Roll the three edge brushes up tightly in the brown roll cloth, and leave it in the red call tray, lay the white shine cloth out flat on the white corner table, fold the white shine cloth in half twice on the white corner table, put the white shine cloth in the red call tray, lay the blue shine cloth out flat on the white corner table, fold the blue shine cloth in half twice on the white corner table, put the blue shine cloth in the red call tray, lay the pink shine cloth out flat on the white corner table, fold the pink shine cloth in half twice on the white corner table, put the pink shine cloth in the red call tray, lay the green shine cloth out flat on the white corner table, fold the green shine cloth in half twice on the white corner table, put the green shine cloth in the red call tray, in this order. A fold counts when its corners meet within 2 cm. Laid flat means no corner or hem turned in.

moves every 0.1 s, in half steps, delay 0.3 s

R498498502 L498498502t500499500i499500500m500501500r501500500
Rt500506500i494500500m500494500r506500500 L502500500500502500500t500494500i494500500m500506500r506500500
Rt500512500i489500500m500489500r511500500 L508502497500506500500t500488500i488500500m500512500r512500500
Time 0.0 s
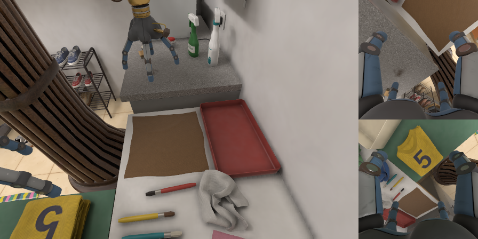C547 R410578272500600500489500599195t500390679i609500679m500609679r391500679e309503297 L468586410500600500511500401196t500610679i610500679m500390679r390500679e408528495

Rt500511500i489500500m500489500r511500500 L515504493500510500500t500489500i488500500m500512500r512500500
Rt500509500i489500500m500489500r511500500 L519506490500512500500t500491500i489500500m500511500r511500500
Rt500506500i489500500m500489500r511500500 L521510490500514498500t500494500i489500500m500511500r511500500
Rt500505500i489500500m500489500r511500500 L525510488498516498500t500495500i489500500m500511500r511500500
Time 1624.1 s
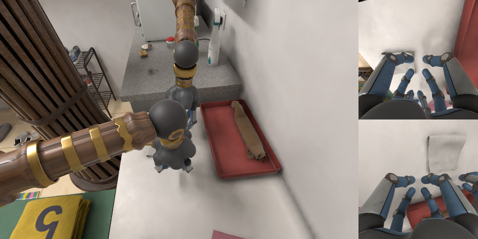C547 R492628318501597523571483568030t500475679i525500679m500524679r475500679e394545259 L497628363492599488571515569040t500530679i530500679m500470679r470500679e494526470

R458500497499496484500e442506481 L473500490505496490500t500515500i516500500m500484500r484500500
R454500500499496484500 L469500486505496490500
R450502500499494482500 L467502487505496490500
R448500498499494482500 L467502485503498488500
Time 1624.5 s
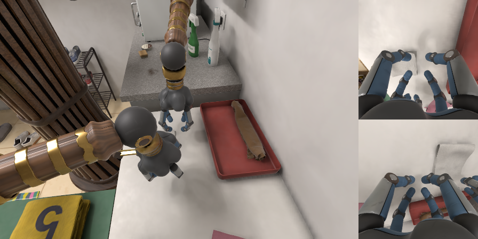C547 R484628315514597522565475572033t500474679i526500679m500526679r474500679e380546253 L492628361499600492571506571069t500545679i544500679m500456679r456500679e494522465

R444500498499494482500 L467502483503498488500
R442500501499494482500e419514490 L467502483505498490500
R442502501499494484500e419516494 L469504484505498492500
R444504502499496484500e418520499 L473504484503498492500
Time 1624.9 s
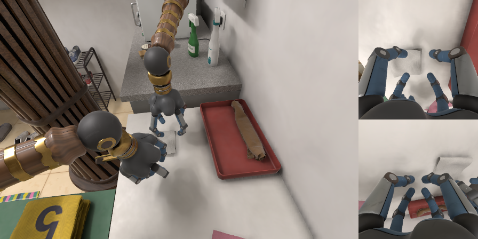C547 R474628314526594521558467575033t500473679i526500679m500526679r473500679e362550250 L486629358508600495569498572084t500552679i552500679m500448679r448500679e493520456

R446504502499496482500t500497500i503500500m500503500r497500500e416518503 L473504484503496492500
R446504504499494482500 L477504488503498492500
R444504508499494484500i503500500m500503500 L481506489502498494500
R441506515499494482500 L487506493
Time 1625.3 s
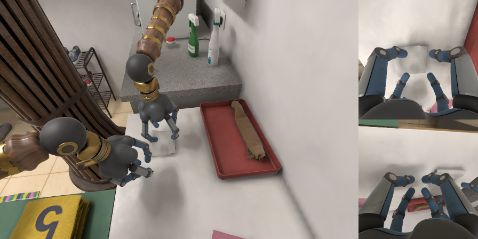C547 R462629314537590522550461577034t500473679i526500679m500526679r473500679e342554249 L480630353515599499567491574084t500552679i552500679m500448679r448500679e491520447

R439508519499494482500 L492506497502500498500
R440508523499494482500 L494508500
R442510525499494482500 L498512500
R446510526499496484500 L500516502
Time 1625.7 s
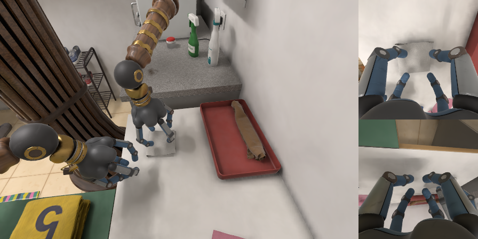C547 R450630315549584522541455580039t500470679i530500679m500529679r470500679e321559253 L476632351519598500566487574084t500552679i552500679m500448679r448500679e490520442

R450510528499496486500e436498523 L498518502
R458512529499496488500e457482509 L498516502
R464512529499496490500e470480504 L500514502
R470510530499496492500e482484501 L500512502
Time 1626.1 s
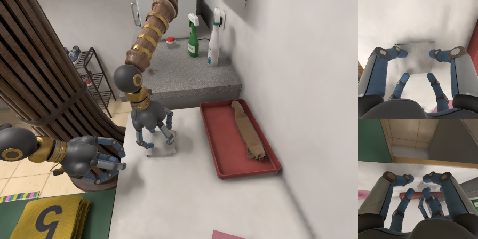C547 R438632320559578523531451582040t500470679i530500679m500530679r470500679e302562260 L476635351519598501566486574084t500552679i552500679m500448679r448500679e490523441

R474510530499498492500e488488501 L500510502
R476512532500498494500e492494501 L498508502
R478514532500498494500e498498502 L498506502
R480516532500498494500e500502502
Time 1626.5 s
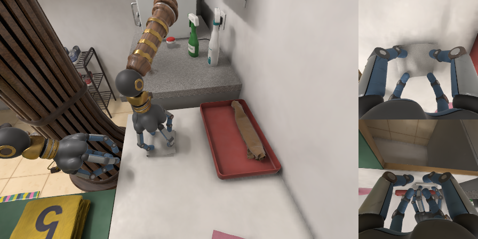C547 R431635327564573524525450583040t500470679i530500679m500530679r470500679e296560262 L476638351519598501566486574084t500552679i552500679m500448679r448500679e490525440

R482516530500498496500e502504502
R488514527e504510502 L496500502
R492514523500498498500e508510501 L496500500
R495516518e514510499 L494500498
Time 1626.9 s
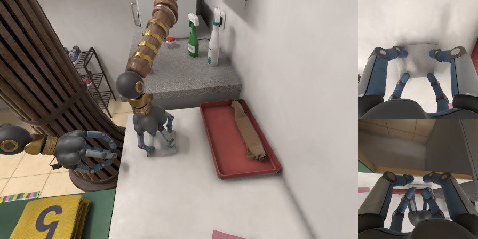C547 R427638333567570525522449583040t500470679i530500679m500530679r470500679e294561263 L476640350519598501566486574084t500552679i551500679m500448679r448500679e490526440

R499516514e518508495 L492498499
R499516512e519506492 L490498499
R501512508e517502493 L490498497i501499500
R500504506e514500495 L492498497
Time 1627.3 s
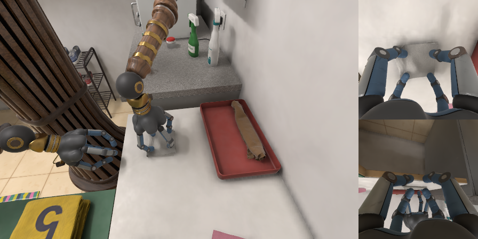C547 R425642337568569525521449584040t500470679i530500679m500530679r470500679e296563263 L475640350519598501566486574084t500552679i551500679m500448679r448500679e490526439

R498500504e508498495 L492500499
Re506498498 L494500500
L496498500
hold
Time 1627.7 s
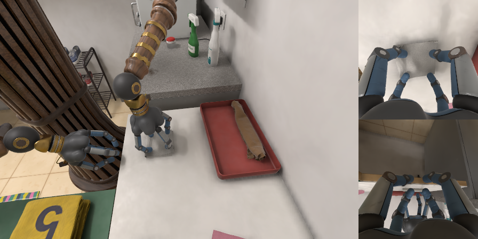C547 R426644339568569526521449584040t500470679i530500679m500530679r470500679e298564263 L473640349519598501566486574084t500552679i552500679m500448679r448500679e489526438

hold
hold
R498498502 L498492502500506500500i501500500
R496498500 L498484504500514502500e502484504
R492498501 L500482504500516502500
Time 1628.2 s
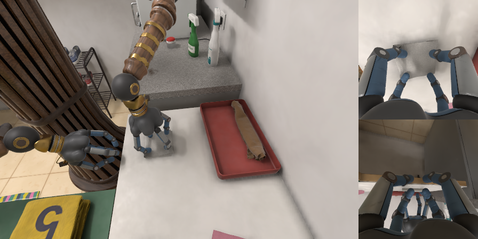C547 R425644338568569526521449584040t500470679i530500679m500530679r470500679e298564263 L473640349519598501566486574084t500552679i552500679m500448679r448500679e489526438

R492498501 L500484502502518502500i499500500
R492498499e500484500 L498488502502524502500
R490500501e506480496 L500498502502530502500
R490500501e507480491 L500502502502532504500
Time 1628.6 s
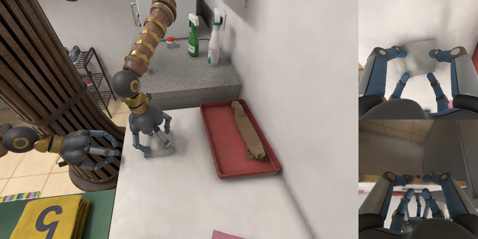C547 R425644338568569526521449584040t500470679i530500679m500530679r470500679e297564262 L473637349518598500573487567084t500552679i552500679m500448679r448500679e489523439

R490500499e509484491 L500502504502534504500
R490498499e502486494 L500498504502534504500
R490498501e496492498 L500500502502534504500
R490498501e496492498 L500500502502532502500
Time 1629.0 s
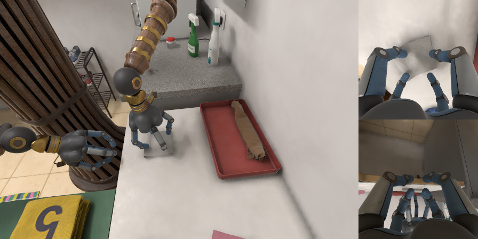C547 R423644338568569525521449584040t500470679i530500679m500530679r470500679e297560261 L473637349515599498587487548084t500552679i552500679m500448679r448500679e490521440

R490498499 L500500504504532502500
R492500499 L500498502504534504500
R494500500e492502505 L502500502502534504500
L502500504502532504500
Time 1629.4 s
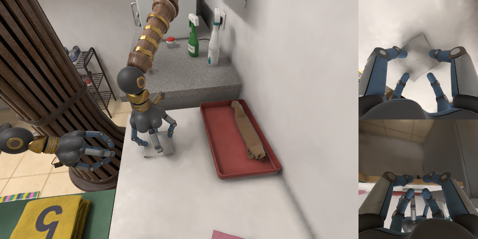C547 R421644337568569526521449584040t500470679i530500679m500530679r470500679e295558262 L473637349513599497596488524084t500552679i551500679m500448679r448500679e490520441

R496498502 L500500504502532504500
L500500502502534504500
L500500502502534504500e502502498
L500500502502532502500
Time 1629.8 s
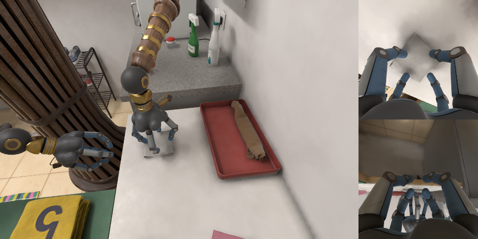C547 R420644337568569526521449584040t500470679i530500679m500530679r470500679e293558262 L473637349509600496600491498084t500552679i551500679m500448679r448500679e490521442

L500500502502532502500
L498500502502532504500
L500500502502534504500e500502494
L500500502502534504500
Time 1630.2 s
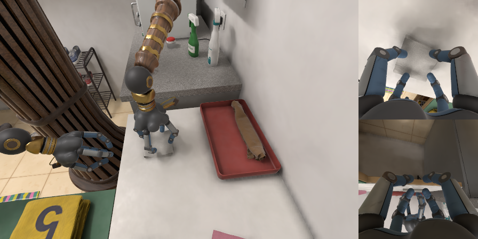C547 R420644337568569526521449584040t500470679i530500679m500530679r470500679e293558263 L474638349506600497596494472084t500552679i551500679m500448679r448500679e490521443

L500500502502532504500
L500500504504532504500
L500502504504530502500
L498506502502518502500
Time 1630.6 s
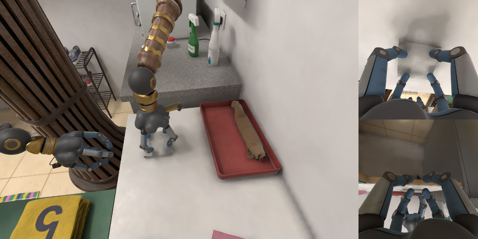C547 R420644337568569526521449584040t500470679i530500679m500530679r470500679e293558263 L474638349502600498585497448084t500552679i551500679m500448679r448500679e490522442

L498510502500506500500e500502494
L500512502
L500510502
L500506502
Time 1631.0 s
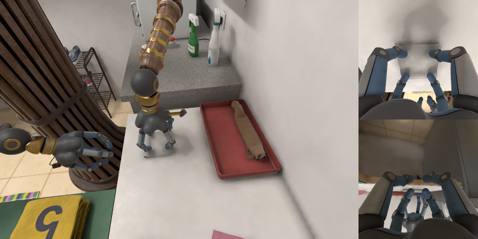C547 R420644337568569526521449584040t500470679i530500679m500530679r470500679e293558262 L474639349500600500575500434084t500552679i551500679m500448679r448500679e490523441

L498506502
L498504502
L498504504
L498504504
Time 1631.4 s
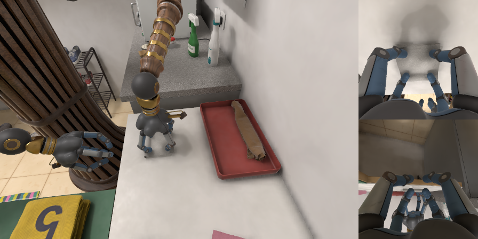C547 R420644337568569526521449584040t500470679i530500679m500530679r470500679e293559262 L474642349500600500575500434084t500552679i551500679m500448679r448500679e490524441

Li501501500
hold
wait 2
L498504502500484500500
L498504502500468500500
